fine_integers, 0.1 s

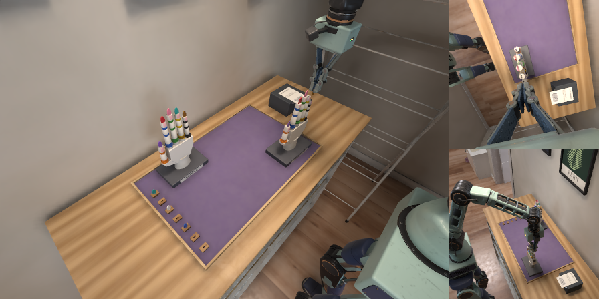R 447 -210 273, 0 0 -100, 100 -5 0, 1. Base. Camera 219 416 658, 47 -47 -75, -71 -71 0
44692,-21001,27312,-22780,-21605,18,104,0,0,0

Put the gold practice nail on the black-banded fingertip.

44695,-21001,26867,-22782,-21602,18,0,-6,-4,0
